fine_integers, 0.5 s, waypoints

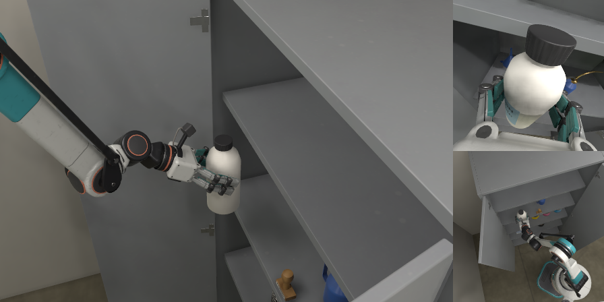R 643 -287 254, 58 -64 -51, -74 -67 0, 84. Camera -158 -683 1050, 70 34 -63, 44 -90 0
64317,-28739,25375,22146,-9824,12663,8355

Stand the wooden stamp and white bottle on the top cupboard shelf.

59924,-30718,41605,22272,-9503,12865,6954
